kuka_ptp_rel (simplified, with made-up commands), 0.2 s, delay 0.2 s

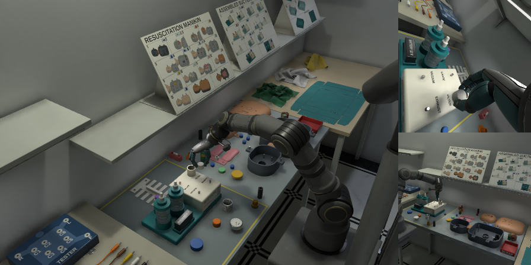R joints -26 32 -45 93 64 53 -81, 564 3 158, -1 0 -100, 82 57 -1, 21, tips 13 22 104, 20 55 105, 5 56 105. Torso joints 515. Base. Camera -68 885 1018, 49 -68 -55, -81 -58 0

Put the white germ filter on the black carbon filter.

PTP_REL {A1 0.95, A2 1.30, A3 1.16, A4 -0.36, A5 1.01, A6 -0.84, A7 -0.89}
GRIP(6.0)
